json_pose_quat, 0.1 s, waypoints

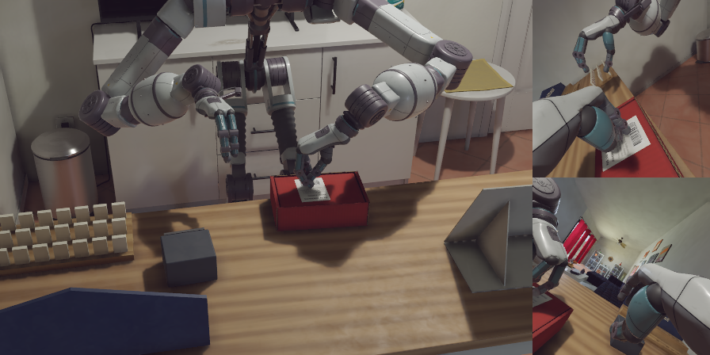R 694 -208 971, 64 6 -76, 76 6 65, 50, tips 22 23 153, 30 93 155, 6 93 155. L 717 9 883, 1 -6 -100, 6 100 -6, 0, tips 19 -63 146, 34 -60 154, 4 -64 155. Base. Camera 2258 -397 1902, -83 15 -54, 18 98 0
{"right": {"position": [0.694, -0.208, 0.971], "rotation": [0.230, 0.637, 0.690, 0.255], "gripper": 0.050, "thumb": [0.022, 0.023, 0.153], "index": [0.030, 0.093, 0.155], "middle": [0.006, 0.093, 0.155]}, "left": {"position": [0.717, 0.009, 0.883], "rotation": [0.004, 0.031, 0.999, -0.028], "gripper": 0.000, "thumb": [0.019, -0.063, 0.146], "index": [0.034, -0.060, 0.154], "middle": [0.004, -0.064, 0.155]}, "base": [0.000, 0.000, 0.000]}

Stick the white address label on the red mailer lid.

{"right": {"position": [0.693, -0.208, 0.972], "rotation": [0.231, 0.639, 0.688, 0.256], "thumb": [0.021, 0.024, 0.153]}, "left": {"position": [0.703, 0.010, 0.894], "rotation": [0.003, 0.031, 0.999, -0.027], "thumb": [0.015, -0.051, 0.150], "index": [0.036, -0.066, 0.156], "middle": [0.004, -0.065, 0.155]}}
